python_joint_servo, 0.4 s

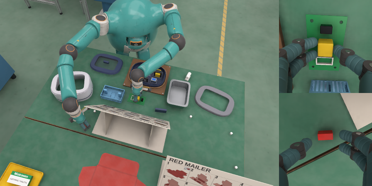R joints 122 70 -107 49 -64 81 150, 641 -450 45, 0 0 -100, 86 51 0, 42, tips 0 -30 146, 12 29 147, -12 29 147. L joints 130 21 -93 64 -73 80 38, 539 -100 27, 0 0 -100, 86 -50 0, 23, tips 0 20 146, 12 -20 146, -12 -20 147. Torso joints 352. Base. Camera 1138 -245 1100, -50 13 -86, 25 97 0
right.servo_j([2.134, 1.217, -1.868, 0.854, -1.110, 1.411, 2.621])
right.gripper.move(0.042)
right.move_thumb(0.000, -0.030, 0.146)
right.move_index(0.012, 0.029, 0.147)
right.move_middle(-0.012, 0.029, 0.147)
left.servo_j([2.273, 0.363, -1.616, 1.119, -1.273, 1.392, 0.669])
left.gripper.move(0.023)
left.move_thumb(0.000, 0.020, 0.146)
left.move_index(0.012, -0.020, 0.146)
left.move_middle(-0.012, -0.020, 0.147)
torso.move(0.352)
base.move(0.000, 0.000, 0.000)

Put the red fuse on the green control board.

right.servo_j([2.133, 1.216, -1.868, 0.853, -1.110, 1.412, 2.620])
right.move_thumb(0.000, -0.031, 0.146)
left.servo_j([2.266, 0.361, -1.619, 1.120, -1.278, 1.385, 0.670])
left.gripper.move(0.004)
left.move_thumb(0.000, 0.004, 0.139)
left.move_index(0.012, -0.008, 0.143)
left.move_middle(-0.012, -0.007, 0.143)
